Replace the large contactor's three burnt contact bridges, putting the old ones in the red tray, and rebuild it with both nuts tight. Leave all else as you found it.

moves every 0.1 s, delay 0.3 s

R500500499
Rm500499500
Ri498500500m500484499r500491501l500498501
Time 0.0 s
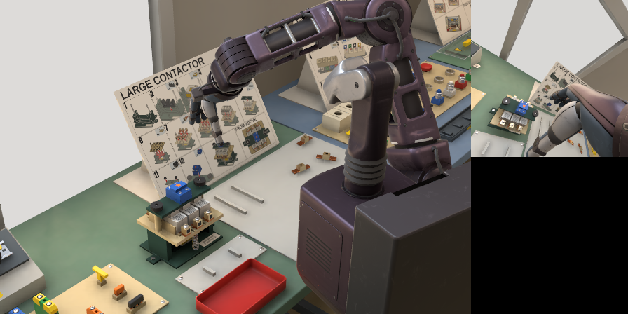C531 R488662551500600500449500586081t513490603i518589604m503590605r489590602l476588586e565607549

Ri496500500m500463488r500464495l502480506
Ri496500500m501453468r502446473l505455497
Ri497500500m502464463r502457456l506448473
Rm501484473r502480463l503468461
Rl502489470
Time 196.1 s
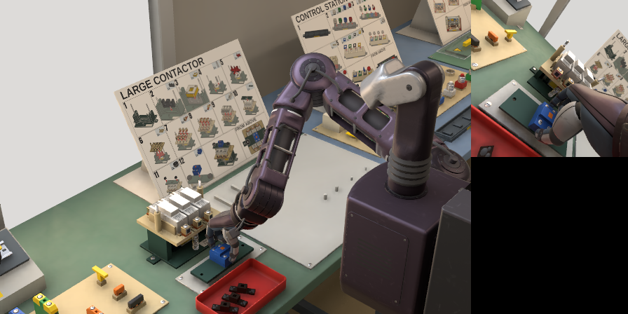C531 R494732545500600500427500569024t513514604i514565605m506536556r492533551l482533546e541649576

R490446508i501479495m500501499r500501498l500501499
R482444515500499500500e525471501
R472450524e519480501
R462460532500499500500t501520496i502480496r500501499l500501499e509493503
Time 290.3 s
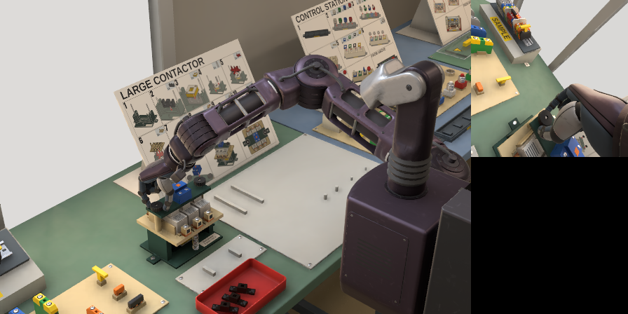C531 R461708554501600500402501519018t511518604i514559606m506538552r492534547l482535543e544654581

R500500498500446501500t502506500i499495500m500499510r500499508l500498507
R500501498500445501500
R500500498500450501500i499497500e468509468
R501499498500480500500t501504500i500500499
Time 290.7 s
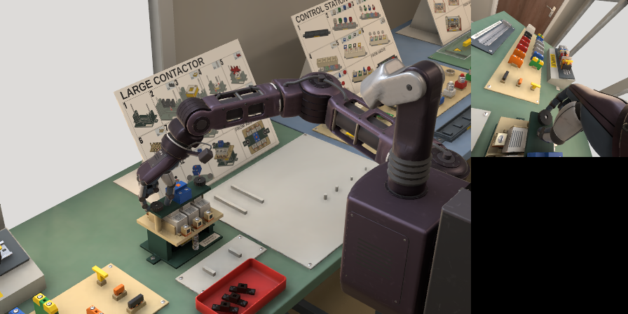C531 R461708555501600500415501447018t511518604i514559606m506537555r492534549l482534545e542669583

R501499499501514500500i501493498
R501499500501535500500t501515496i502483495m500500498r500501498l501500499
R501499500500540501500t503525491i504473490m500500497r500500497l501500498
R500499500500541501500t505528488i505470487e519477515
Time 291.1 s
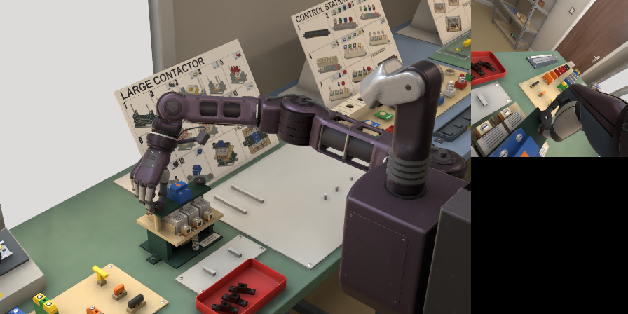C531 R461708554501600499448500415013t513522605i513557605m506537562r492533555l482533550e537671579

R500499500500541500500m500500497r500500498l501500498
R500499500500541500500t510527489r500500498l501500498
R500499501501540500500t512527489i503473487m500500497r500500498
R500499501501531501500t514527488r500500498l500500498
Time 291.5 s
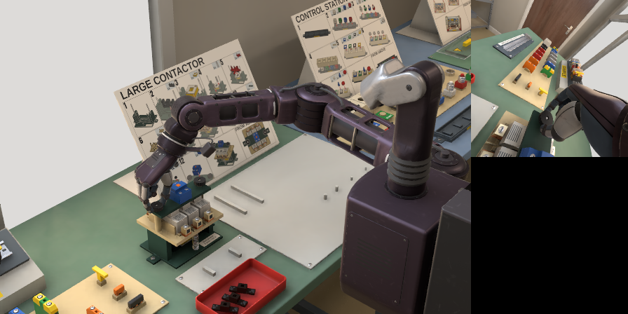C531 R461708554500600499412500453009t507524604i515554605m506537560r492534553l482533548e544663585

R501499502501521501500
R501499499500516500500t515527488m500500498r500500498l500500498e498488493
R501499497501514500500
R501498496501514500500
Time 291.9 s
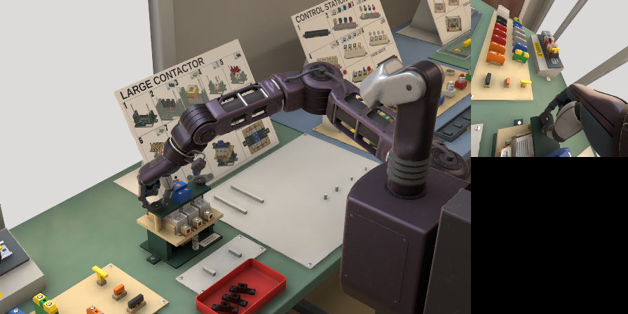C531 R460708554500600500400500496008t506525603i514553605m506537557r492534551l483533546e545656583

R501499497500495500500t514526489m500500498r499501499l500501499
hold
R501499498
hold
